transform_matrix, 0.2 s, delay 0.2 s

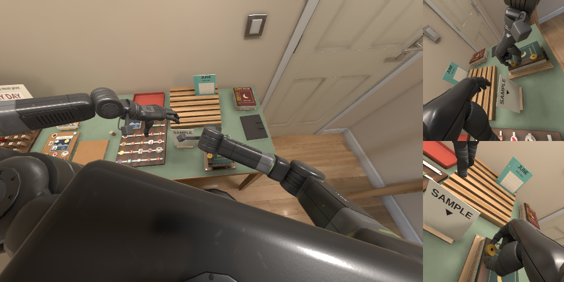R 354 128 77, 0 1 -100, 97 24 0, 14, tips 15 27 124, 15 67 125, 7 43 74, -10 40 66, -21 39 60. L 307 316 162, 0 0 -100, -73 68 0, 96, tips 15 23 117, 21 -117 118, 4 -118 119, -13 -118 115, -28 -115 94. Base. Head 17 62. Camera 51 23 669, 45 13 -88, 29 -96 0
right matrix: -0.240 0.971 0.001 0.354 0.971 0.240 0.005 0.128 0.005 0.002 -1.000 0.077; gripper: 0.014; thumb: 0.015 0.027 0.124; index: 0.015 0.067 0.125; middle: 0.007 0.043 0.074; ring: -0.010 0.040 0.066; little: -0.021 0.039 0.060
left matrix: -0.682 -0.732 -0.001 0.307 -0.732 0.682 0.000 0.316 0.001 0.000 -1.000 0.162; gripper: 0.096; thumb: 0.015 0.023 0.117; index: 0.021 -0.117 0.118; middle: 0.004 -0.118 0.119; ring: -0.013 -0.118 0.115; little: -0.028 -0.115 0.094
base: 0.000 0.000 0.000
head: 0.295 1.080

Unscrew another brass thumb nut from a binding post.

right matrix: -0.403 0.915 -0.004 0.353 0.915 0.403 0.000 0.128 0.002 -0.004 -1.000 0.077; gripper: 0.000; thumb: 0.015 0.033 0.123; index: 0.016 0.059 0.124; middle: 0.007 0.043 0.073; ring: -0.010 0.040 0.064; little: -0.021 0.039 0.058
left matrix: -0.682 -0.731 0.000 0.307 -0.731 0.682 0.000 0.315 0.000 0.000 -1.000 0.162; index: 0.021 -0.117 0.117; middle: 0.004 -0.118 0.118
